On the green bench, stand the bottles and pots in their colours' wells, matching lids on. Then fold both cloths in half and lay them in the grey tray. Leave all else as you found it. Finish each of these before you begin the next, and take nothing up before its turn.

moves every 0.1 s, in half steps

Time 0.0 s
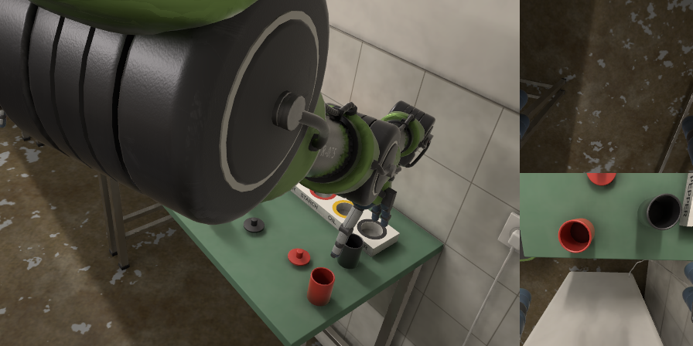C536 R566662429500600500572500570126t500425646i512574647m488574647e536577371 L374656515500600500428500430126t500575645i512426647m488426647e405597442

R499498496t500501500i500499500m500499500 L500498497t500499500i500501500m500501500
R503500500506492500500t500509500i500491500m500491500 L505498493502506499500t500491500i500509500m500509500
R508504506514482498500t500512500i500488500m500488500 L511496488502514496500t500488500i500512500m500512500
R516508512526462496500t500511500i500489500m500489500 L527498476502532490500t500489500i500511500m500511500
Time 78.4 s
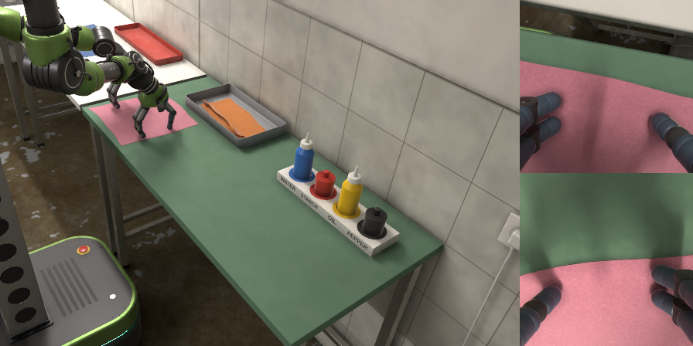C536 R436705585500600499415500447078t500452646i512547647m488547647e400617499 L404705629499600499574501567077t500548646i512454647m488454647e321616580

hold
Rt500500499
Ri500501500m500501500
Rt500503500i500496500m500496500 Lt500497500i500504500m500504500
Rt500505500i500495500m500495500 L499502498t500496500i500505500m500505500
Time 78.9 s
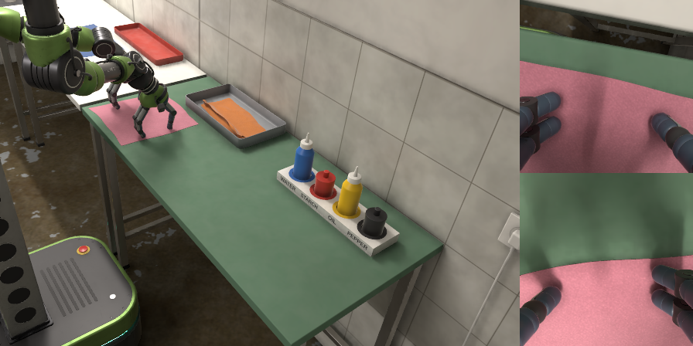C536 R435706585499600499416499446077t500452645i512546646m488546647e400617499 L404705629500600500574500567077t500548646i512454647m488454647e321616580

Rt500505500
Rt500505500i500495500m500495500 L499502498500500500500t500496500i500505500m500505500
Rt500505500i500495500m500495500 Lt500496500i500505500m500505500
Rt500505500i500495500m500495500 Lt500495500i500505500m500505500
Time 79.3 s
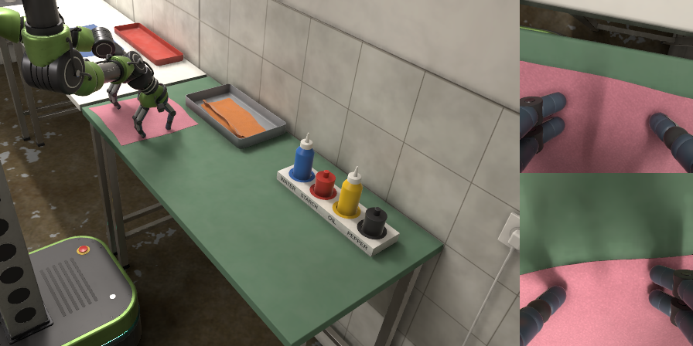C536 R435706585500600500416499447069t500457645i512544646m488544647e400617499 L404705629500600500574500567070t500545646i512459647m488458647e321616580

Rt500505500i500499500m500495500 Li500505500m500505500
Rt500505500m500495500 Lt500495500i500505500m500505500
Rt500505500m500495500 Lt500495500i500505500m500505500
Rt500505500m500499500 Li500505500m500505500
Rt500505500 Lt500495500i500505500m500505500
Rt500505500 Lt500495500i500505500m500505500
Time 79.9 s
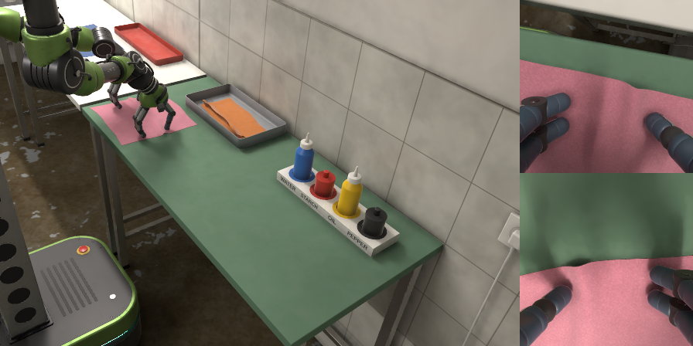C536 R435706585500600500416500447065t500462645i512545646m488543647e400617499 L404705629500600500574500567063t500542646i512462647m488461647e321616580

Rt500505500 Lt500495500i500505500m500505500
Rt500505500 Lt500495500i500505500m500505500
Rt500505500i500499500 Lt500495500i500505500m500505500
Rt500505500 Lt500495500i500505500m500505500
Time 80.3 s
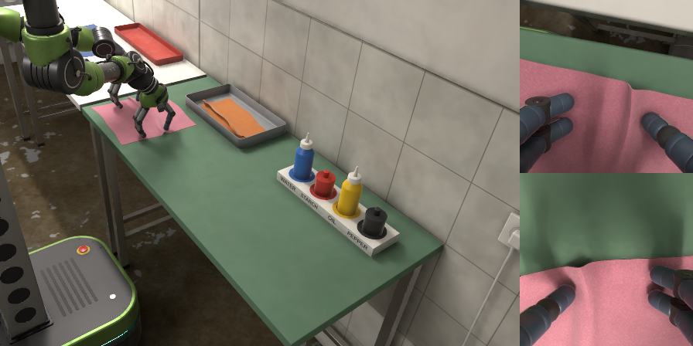C536 R436705585500600500416500447062t500465646i512545646m488543646e400617499 L404705629500600500574500567056t500538646i512465647m488465647e321616580

Rt500505500 Lt500495500i500505500m500505500
R497502497t500505500 Lt500495500i500505500m500505500
Rt500505500 Lt500495500i500506500m500505500
Rt500505500 Lt500495500m500506500
Rt500506500 Lt500495500i500506500
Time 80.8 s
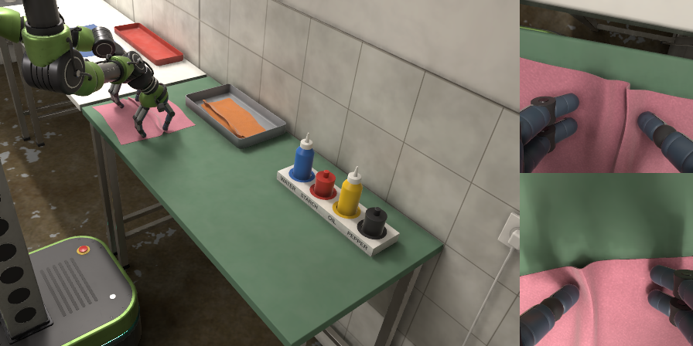C536 R436705585500600500415500447059t500468646i512545646m488543647e400617499 L404705629500600500574500567050t500535646i512469647m488468647e321616580

Lt500494500i500506500m500506500
Rt500506499 Li500506500m500506500
Ri500495500m500496500 Lt500494499i500506499m500506499
Rt500514496i500488500m500489499 Lt500494499i500507499m500506499
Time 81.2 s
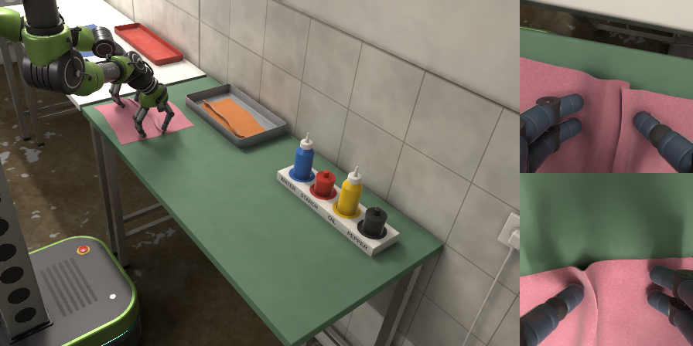C536 R435705585500600500415500447054t500472645i512544646m488543646e400617499 L404705629500600500574500567043t500532646i512472647m488472647e321616580

Rt500521493i500481499m500482498 Lt500494499m500506499
Rt500521492i500479498m500480497 Lt500495500i500505500m500505500
Rt500516494i500479497m500483497 Lt500495500i500505500m500505500
Rt500512497i500483497m500487498 Lt500495500i500505500m500505500
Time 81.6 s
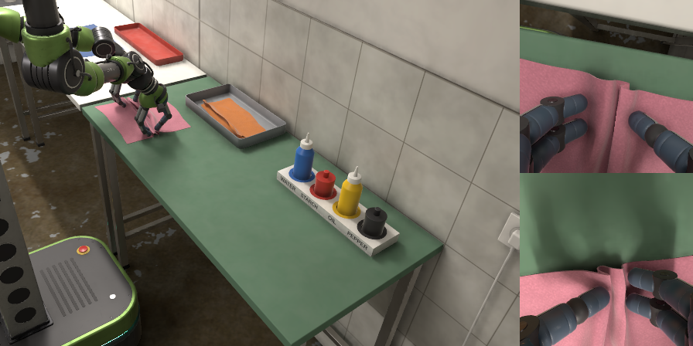C536 R435706585500600500415500447010t500495638i512524644m488522644e400617499 L404705629500600500574500567034t500527646i512476647m488477647e321616580

Rt500509498i500487497m500489498 Lt500495500i500506500m500505500
Rt500508499i500490498m500491498 Lt500495500i500502499m500505500
Rt500507499i500492499m500492499 Lt500495500m500505500
Rt500506499i500494499m500493499 Lt500495500m500505500
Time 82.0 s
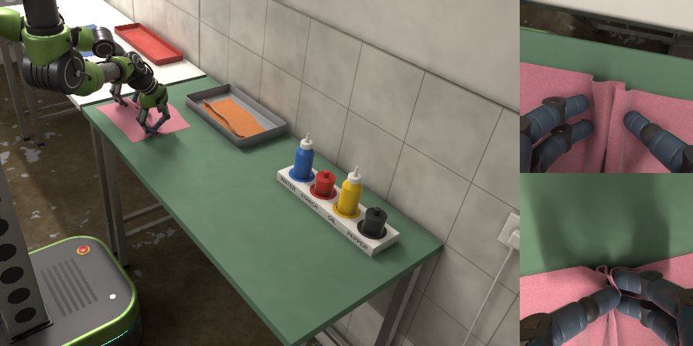C536 R435706585500600500415500447000t500502637i512515643m488514643e400617499 L404705629500600500574500567027t500523646i512477647m488482647e321616580

Rt500507498i500493498m500492498 Lt500494500m500505500
Rt500508497i500492497m500491497 Lt500494500m500505500
Ri500491497 Lt500499500m500505500
Rm500490497 Lm500505500
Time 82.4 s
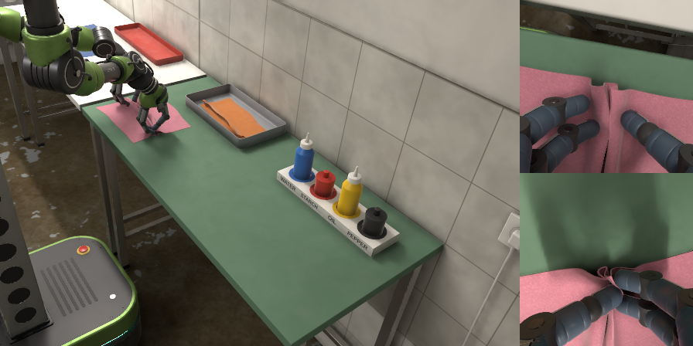C536 R435706585500600500415500447000t500504638i512515644m488514644e400617499 L405705629500600500574500567021t500521646i512478646m488488647e321616580

Rt500508496i500490497 Lt500500499m500506500
Lm500506499
Lm500506499
Ri500489497m500489497 Lm500506500
